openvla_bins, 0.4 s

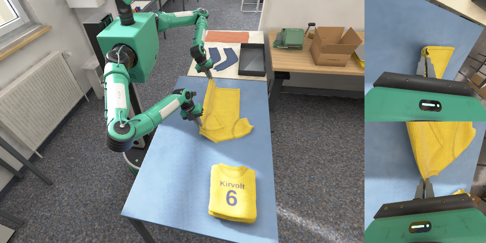R 95 15 1101, 48 66 58, 86 -20 -48, 4. L 194 -304 1393, 49 66 57, 85 -21 -49, 4. Base. Camera 910, -8 -69 -72

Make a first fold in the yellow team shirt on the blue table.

103 143 152 126 131 125 2 103 142 153 126 130 126 0 128 128 128
